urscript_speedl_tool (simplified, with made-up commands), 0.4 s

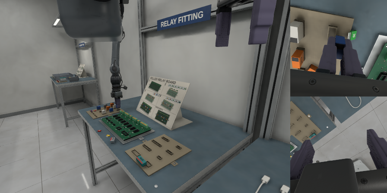R 194 -19 339, 0 100 0, 13 0 -99, 94. L -232 398 1153, 0 100 0, 58 0 -82, 14. Base. Camera 443, -1 28 96, 100 4 0

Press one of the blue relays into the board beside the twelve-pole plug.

right: speedl(in_tool([0.000, 0.000, 0.000, 0.00, 0.00, 0.00]), a=5)
right: rq_move(0)
left: speedl(in_tool([-0.050, 0.222, -0.065, 0.00, 0.00, 0.00]), a=5)
left: rq_move(254)
set_base([0.000, 0.000, 0.000])
